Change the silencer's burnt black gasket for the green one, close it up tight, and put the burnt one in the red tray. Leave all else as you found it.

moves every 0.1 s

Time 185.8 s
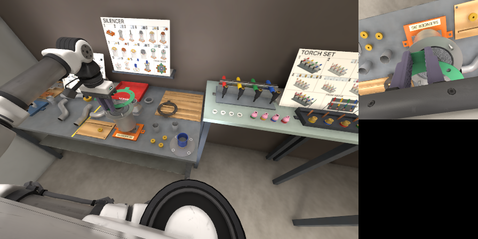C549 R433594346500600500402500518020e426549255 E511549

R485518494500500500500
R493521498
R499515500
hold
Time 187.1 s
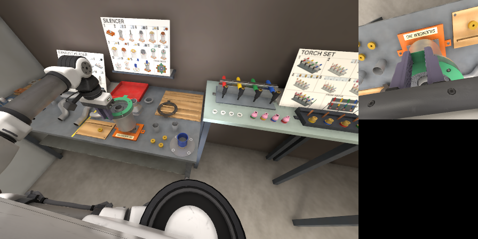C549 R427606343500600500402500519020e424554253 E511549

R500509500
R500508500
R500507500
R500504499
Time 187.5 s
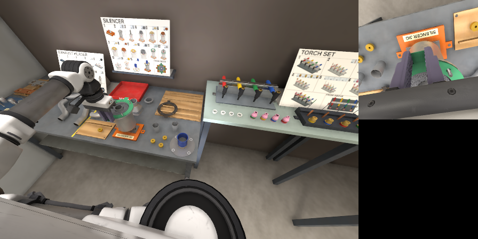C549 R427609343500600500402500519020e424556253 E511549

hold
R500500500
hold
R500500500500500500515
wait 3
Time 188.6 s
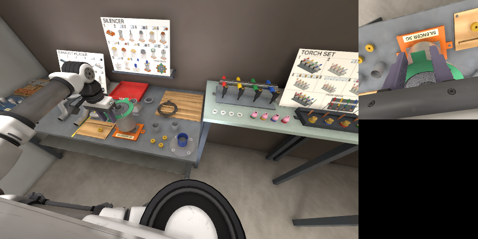C549 R427609343500600500402500519035e424556253 E511549

R500475500
R504469500500502500500
R511471500500505500540
R523482499500510500540
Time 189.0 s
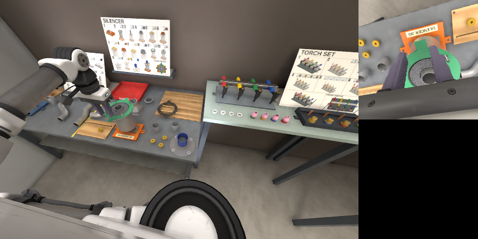C549 R430598343500600500403500522035e425551253 E511549

R535495497500515500540
R544504496499519500540
R550508496499521500540
R553509496500522499535
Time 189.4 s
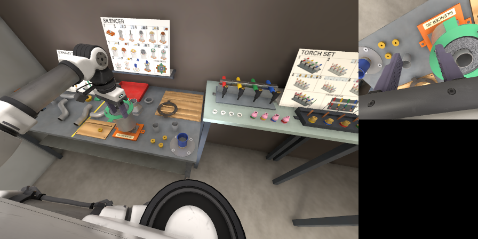C549 R444597342499600500410499543052e426550254 E511549

R553509496500523499500
R553509496500523499500
R553508496500523500500
R552508496500523500500
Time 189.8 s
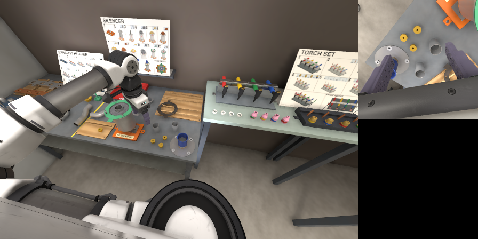C549 R470602340499600500432499574080e426552261 E511549

R552509496500522499500
R552509496499522499500
R552509496499522500500
R553509496500523500500
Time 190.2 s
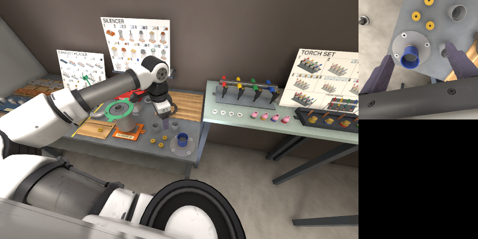C549 R492605338499600500460500592080e429553274 E511549

R552509496500522499500
R547513496500521499500
R541520497500518499500
R530531498500513499500
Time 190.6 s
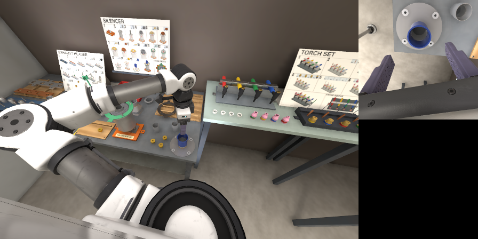C549 R512611336500600500490500599080e435554289 E511549

R519539498500508500500
R509536499
R503527500
R500514500500500499500
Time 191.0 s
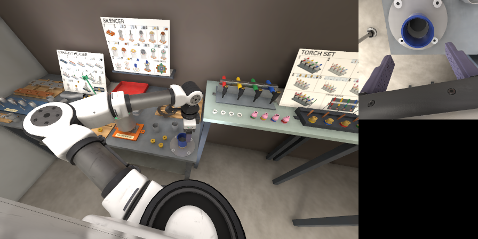C549 R517626336499600500497500600080e437560296 E511549

hold
R499500500
hold
R498502500
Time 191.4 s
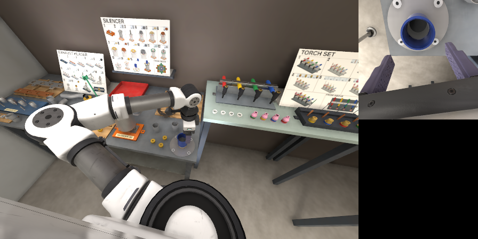C549 R517627336500600500497500600080e437561295 E511549

R493510501
R487519502
R488525502500499500500
R492526502
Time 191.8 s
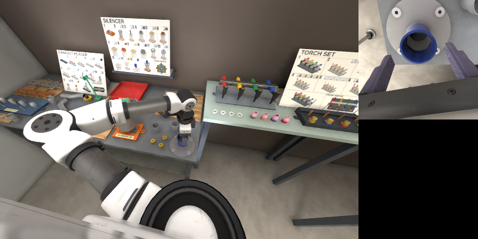C549 R513634337500600500496500600080e434565293 E511549

R496524501
R498520500
R500512500
hold
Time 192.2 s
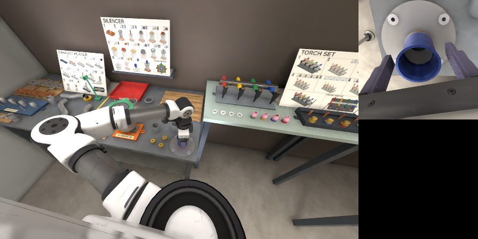C549 R512642337500600500496500600080e434569294 E511549

R500500500
R500500500500500500460
R500500500500500500460
R500500500500500500460
hold
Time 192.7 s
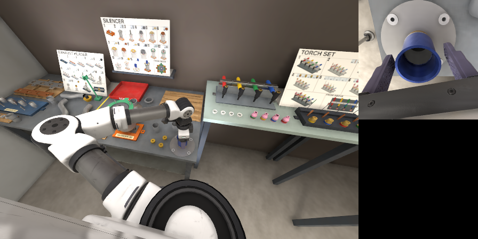C549 R512643337500600500496500600076e434569294 E511549

R500499500500500500460
R500500500500500500460
R500500500500500500490
R500500500500500500490
R500500500500500500490
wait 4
R500490500
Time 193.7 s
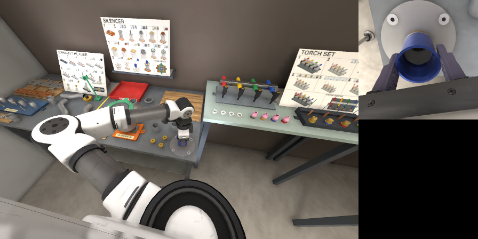C549 R512643337500600500496500600056e434569294 E511549

R500479500
R500467500
R500458500
R500456501
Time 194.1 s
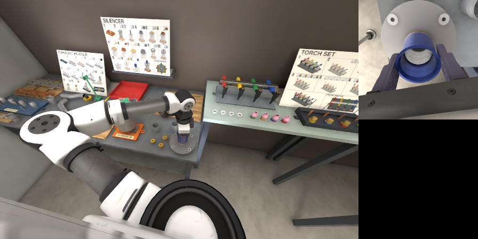C549 R512630337500600500496500600056e434563292 E511549

R499457501
R497458501
R495457502
R490458504
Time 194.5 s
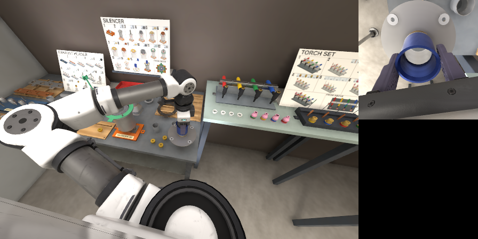C549 R511613337500600500496500600056e435555289 E511549

R485461505
R480464507
R476467509
R471472510
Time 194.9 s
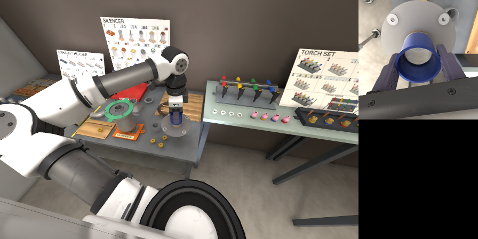C549 R503597340500600500496500600056e433550283 E511549

R467478511
R464483512
R462487512
R461490513
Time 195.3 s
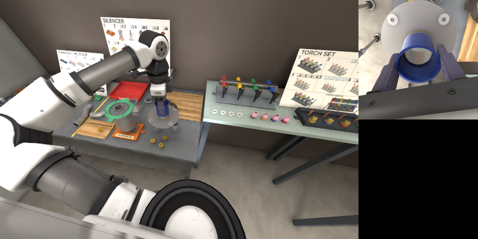C549 R488590345500600500496500600056e431551277 E511549

R461492513
R461494513
R461495513
R461494512e498500494
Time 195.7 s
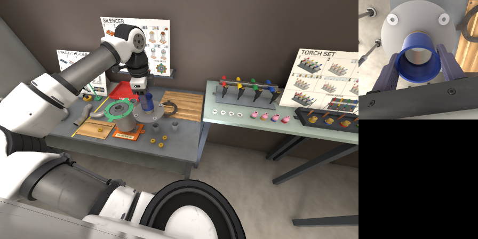C549 R471588350501600500496500600056e429553274 E511549

R461494512e501490492
R461493513e502489494
R460494513e501496498
R461494513e501499502
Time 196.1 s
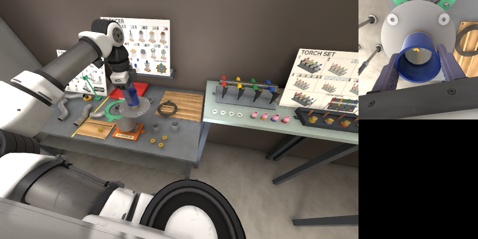C549 R455586356501600500496500600056e429551272 E511549

R461494513500500501500
R463493513
R465494511
R471496509
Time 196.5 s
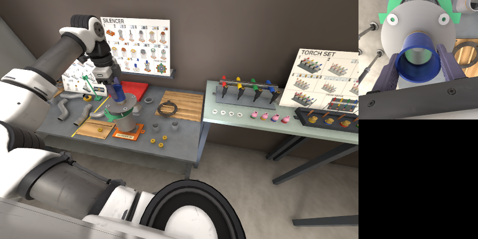C549 R438585361500600500496500600056e430551275 E511549

R479498507
R488504504
R495510502
R499513500
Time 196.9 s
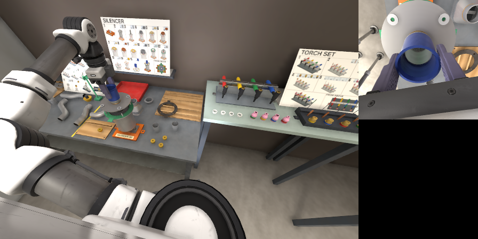C549 R432587363500600500496500600056e430552276 E511549

R500511500
R500505500
R501500500500501500500
hold
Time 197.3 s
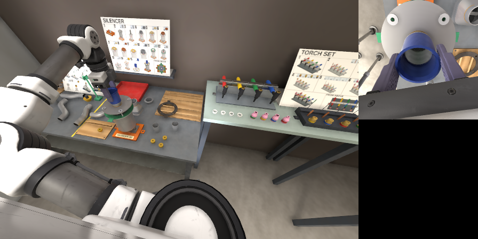C549 R432591364500600500497500600056e429554276 E511549

hold
hold
R500498499
R499499499
R499501499500499500500
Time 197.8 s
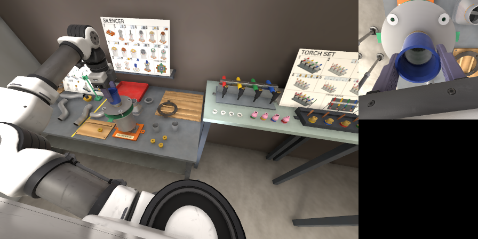C549 R432591363500600500497500600056e429554276 E511549

R499502499
R500501499
R500500500
R500500500
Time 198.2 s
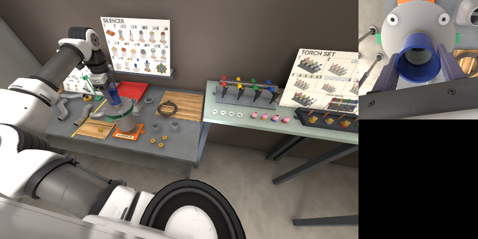C549 R432592363500600500496500600056e429555275 E511549

R500501500
R500501499
R500502499
R500503500
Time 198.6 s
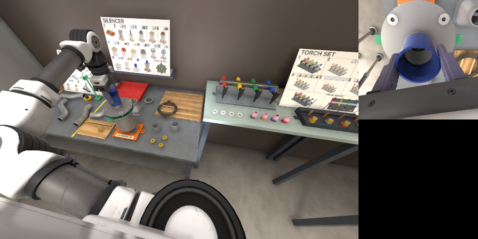C549 R432594363500600500496500600056e428556275 E511549

R501503500
R501503500
R500504500
R500503500
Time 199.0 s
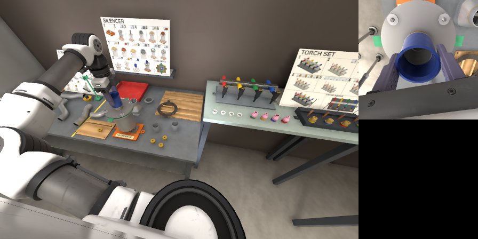C549 R432596363500600500496500600056e428557275 E511549

R500501500
hold
hold
R500500499500500500524
hold
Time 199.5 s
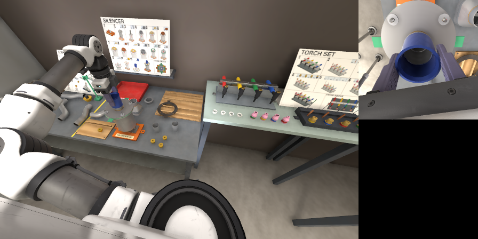C549 R432597363500600500496500600056e428557275 E511549

hold
hold
R500500500
hold
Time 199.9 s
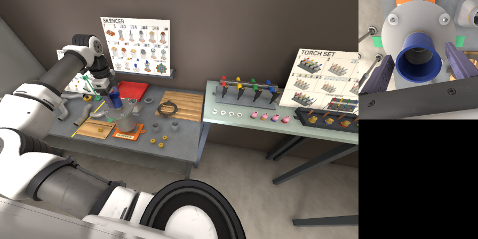C549 R432597363500600500496500600080e428557275 E511549

R500493500
R500480500
R500466501500499500500
R499455500500497500500
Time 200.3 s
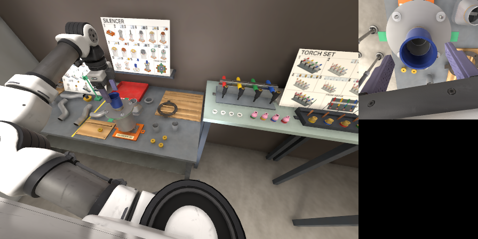C549 R432589363500600500496500600080e429554276 E511549

R495454500500489500500
R489462499500479500500
R484479499500467500460
R478497498500456501500
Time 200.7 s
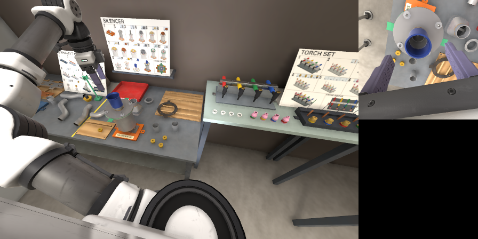C549 R427573363500600500459500591080e433545278 E511549

R475511497500449501500
R473518497501446500500
R473520498501444500500
R473521498500444500500
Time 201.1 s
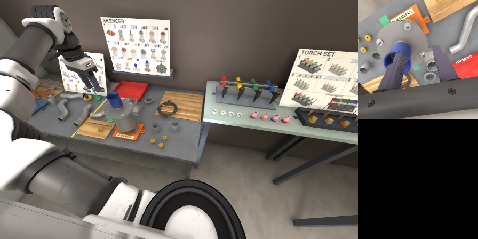C549 R417580362500600500410500544044e432546276 E511549

R473521498500444501500
R473521497500444501500
R473521497500443501500
R473522498501443501500
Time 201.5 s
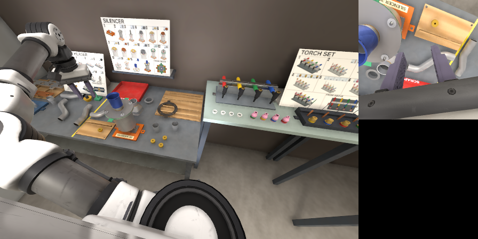C549 R404590361500600500411500454040e431549277 E511549

R473526498501444501500
R473534497500446500500
R476542498500451500500
R481547499500460501500
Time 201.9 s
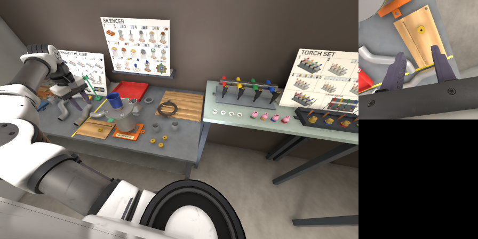C549 R393605360500600500467500406040e430554278 E511549

R487550499500470501500
R491552499501480500500
R495553499501488500500
R498553499500494500500
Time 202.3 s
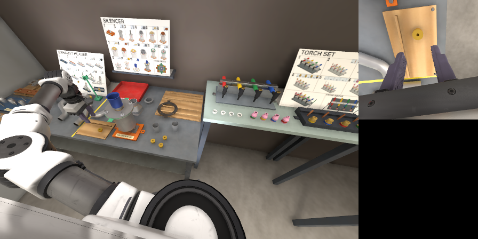C549 R390628360500600500493500400040e427564277 E511549

R499546500
R500536500
R500522500
hold
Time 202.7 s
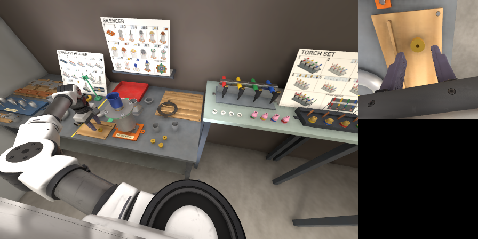C549 R389641360500600500494500400040e426572278 E511549

R500501500
hold
hold
R500510500
R501520501
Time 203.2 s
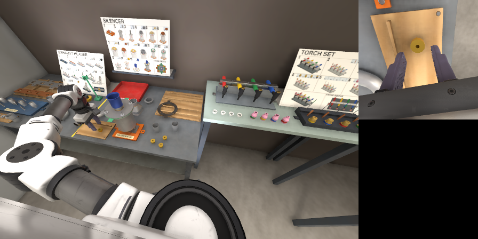C549 R389642360500600500494500400040e426573278 E511549

R501523501
R500518501
R500510500
hold
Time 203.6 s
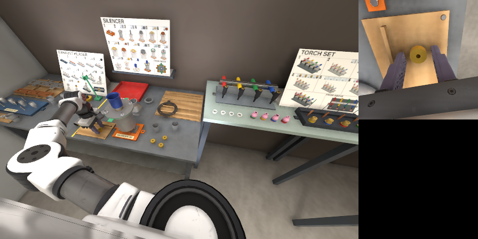C549 R390650360500600500494500400040e426577279 E511549

hold
R500499500500500500460
hold
R500500500
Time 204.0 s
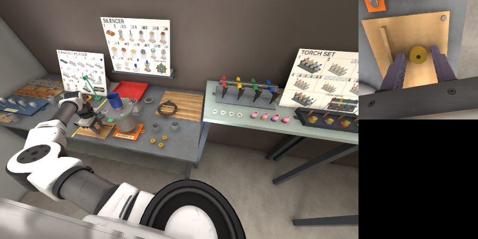C549 R390650360500600500494500400034e426577278 E511549

hold
hold
hold
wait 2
R500487500
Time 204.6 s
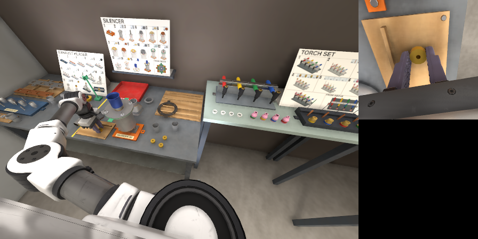C549 R390650360500600500494500400024e426577278 E511549

R500473500
R500458500500499500500
R501450499500498500500
R504447499500494500500
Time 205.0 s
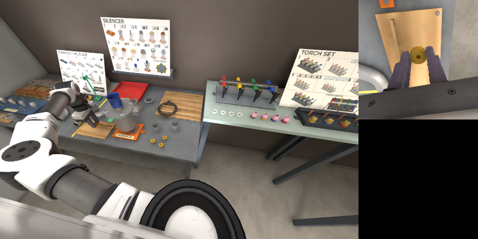C549 R390634360500600500495500400024e426569277 E511549

R508447499500489500500
R514449498500480500500
R521452496500471500500
R529458495500461500500
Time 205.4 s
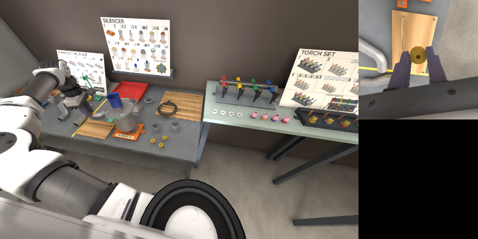C549 R396613359500600500523501403024e428556274 E511549

R535464494500452500500
R539471494500448500500e504478486
R539475494500447499500e501489487
R535480495500452499500e500495490
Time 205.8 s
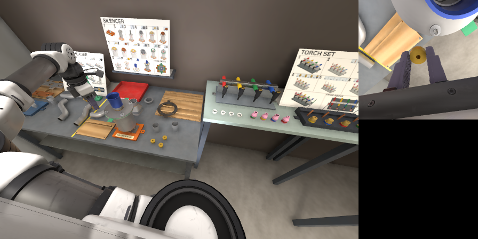C549 R411599356499600500582501443024e429546267 E511549

R529483496500460499500e498500493
R518489497500475500500e497504497
R506496499e499502499
Re500501501
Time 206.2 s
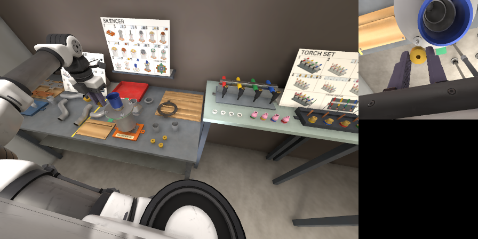C549 R420594355499600500598501478024e429546265 E511549

R500501501500500499500
R500500500
hold
R500502500
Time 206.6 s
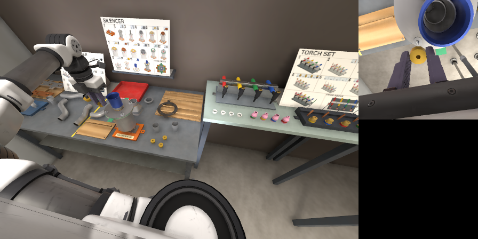C549 R420594355500600500598500478024e429546265 E511549

R500504500
R499506500
R499506500
R500505500
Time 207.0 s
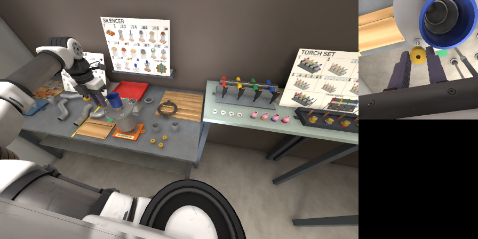C549 R419596355500600500598500478024e428547265 E511549

R500505500
R500505500
R500505500
R500505500
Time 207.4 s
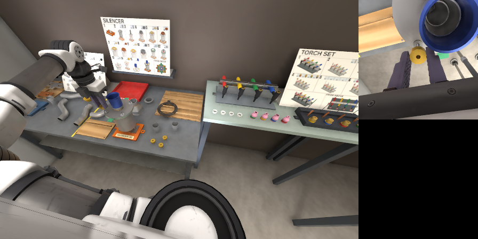C549 R419599355500600500598500478024e428548265 E511549

R500505500
R500505500
R500505500
R500506500
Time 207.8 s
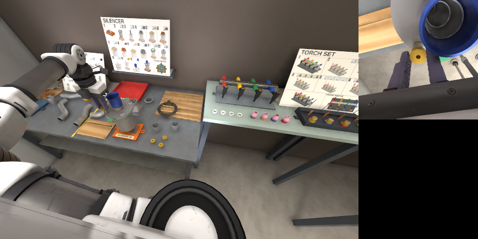C549 R419601355500600500598500478024e428549265 E511549

R500506500
R500505500
R500505500
R501506500
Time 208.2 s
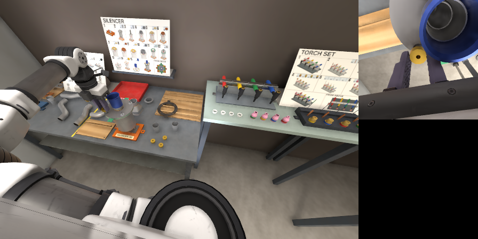C549 R419603355500600500598500478024e427550265 E511549

R501505500
R501504500
hold
R500500500
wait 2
